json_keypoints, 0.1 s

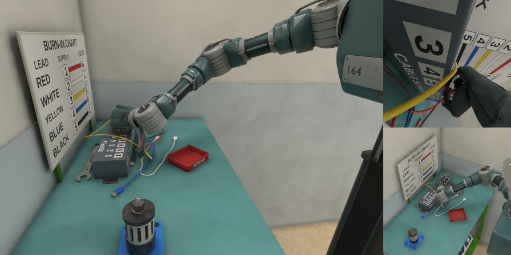R 613 -407 889, -8 -90 -43, 98 -14 12, 1, tips 15 35 106, 22 58 110, 7 45 63, -10 44 55, -22 42 51. Base. Camera 516 368 1194, -17 -91 -39, -98 17 4
{"arm": {"points": [622.1, -298.6, 940.5, 602.7, -405.2, 887.8, 623.5, -408.1, 890.3], "thumb": [15.2, 35.4, 105.8], "index": [21.8, 57.8, 109.7], "middle": [6.7, 45.2, 62.7], "ring": [-9.9, 43.7, 55.4], "little": [-22.1, 41.8, 50.6]}, "base": [0.0, 0.0, 0.000]}

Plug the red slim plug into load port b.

{"arm": {"points": [621.7, -295.9, 940.8, 601.3, -402.5, 888.4, 623.7, -405.6, 891.0], "thumb": [14.6, 33.4, 105.8], "index": [18.9, 58.5, 108.6], "middle": [6.7, 45.2, 62.8], "ring": [-10.0, 43.9, 55.1], "little": [-21.4, 41.5, 50.8]}, "base": [0.1, 0.1, 0.000]}
